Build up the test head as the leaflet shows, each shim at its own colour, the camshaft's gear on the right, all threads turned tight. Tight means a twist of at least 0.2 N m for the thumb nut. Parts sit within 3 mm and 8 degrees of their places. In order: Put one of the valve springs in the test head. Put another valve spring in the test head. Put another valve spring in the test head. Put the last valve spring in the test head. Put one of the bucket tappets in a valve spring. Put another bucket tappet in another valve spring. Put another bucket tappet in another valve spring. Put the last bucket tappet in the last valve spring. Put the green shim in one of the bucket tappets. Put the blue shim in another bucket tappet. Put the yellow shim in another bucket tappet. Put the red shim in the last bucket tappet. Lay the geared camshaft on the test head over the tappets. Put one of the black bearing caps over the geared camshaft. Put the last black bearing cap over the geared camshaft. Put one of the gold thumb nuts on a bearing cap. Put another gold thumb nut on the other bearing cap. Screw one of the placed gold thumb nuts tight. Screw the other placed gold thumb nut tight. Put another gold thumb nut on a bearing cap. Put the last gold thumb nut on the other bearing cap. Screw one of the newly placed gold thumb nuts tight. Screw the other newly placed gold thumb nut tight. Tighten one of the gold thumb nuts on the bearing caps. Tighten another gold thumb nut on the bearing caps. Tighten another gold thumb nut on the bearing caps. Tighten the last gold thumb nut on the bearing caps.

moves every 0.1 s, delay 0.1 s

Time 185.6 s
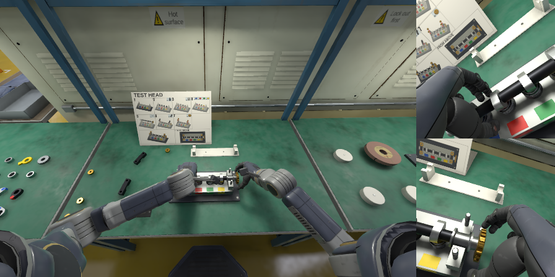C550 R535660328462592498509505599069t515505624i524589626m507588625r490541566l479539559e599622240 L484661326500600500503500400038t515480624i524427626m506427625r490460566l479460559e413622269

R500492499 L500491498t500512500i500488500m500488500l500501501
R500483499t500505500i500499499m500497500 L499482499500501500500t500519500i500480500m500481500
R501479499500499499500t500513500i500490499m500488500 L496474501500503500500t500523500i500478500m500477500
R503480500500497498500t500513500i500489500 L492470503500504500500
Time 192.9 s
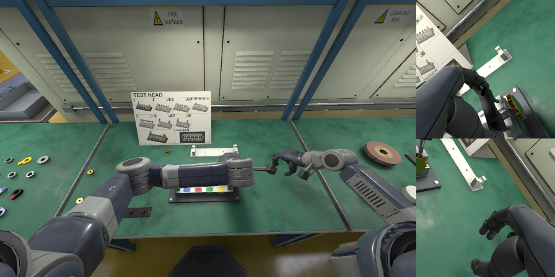C550 R581652336500600500447500585040t515520624i524574625m507574625r490540566l479539560e622594242 L525645327499600500503500400071t515496625i524409626m506409625r490457556l478459551e448606301

L499499499
L499500499
L498502499
L498504499500501500500
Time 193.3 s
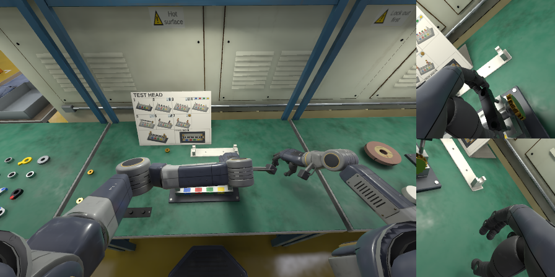C550 R581652336500600500447500585040t515520624i524574625m507574625r490540566l479539560e622594242 L525645328500600500503500400071t515496625i524409626m506409625r490457556l478459551e448606301

L498504499
L498504499
L499505499
L499505499
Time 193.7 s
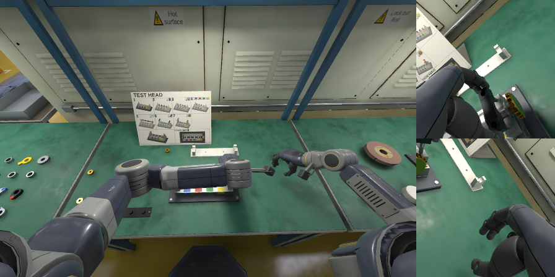C550 R581652336500600500447500585040t515520624i524574625m507574625r490540566l479539560e622594242 L525648328500600500502500400071t515496625i524409626m506409625r490457556l478459551e447607300

L499505499
L499505499
L499504499
L499504499
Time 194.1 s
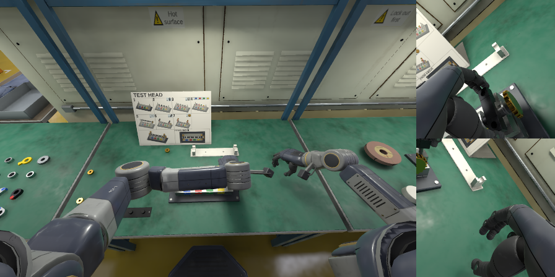C550 R581652336500600500447500585040t515520624i524574625m507574625r490540566l479539560e622594242 L525650328500600500502500400071t515496625i524409626m506409625r490457556l478459551e447608300

L499504499
L499505499
L499505499
L499505499
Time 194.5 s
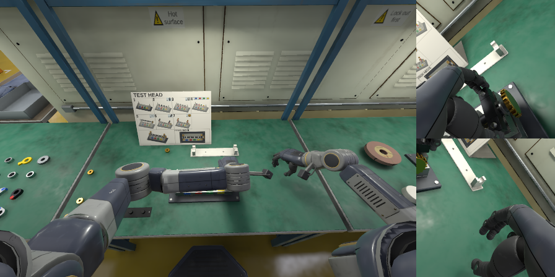C550 R581652336500600500447500585040t515520624i524574625m507574625r490540566l479539560e622594242 L525653328500600500502500400071t515496625i524409626m506409625r490457556l478459551e447609299

L499504499
L499504499
L499502499
hold
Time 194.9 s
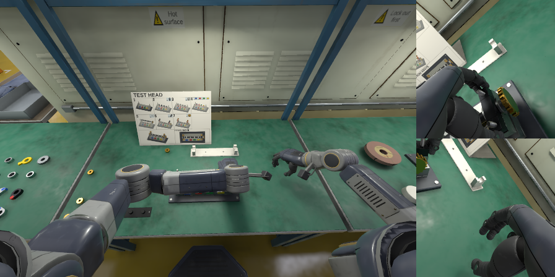C550 R581652336500600500447500585040t515520624i524574625m507574625r490540566l479539560e622594242 L525655328500600500502500400071t515496625i524409626m506409625r490457556l478459551e447610298

hold
L499500499t500491500i500504500m499505500
Lt500499500i500501500m500501500
Lt500501500i500499500m500499500
Lt500502500i500497500m500497500
Lt500503500i500496500m500496500
Lt500504500i500496500m500496500
Lt500504500i500499500m500496500r500502502l500501502
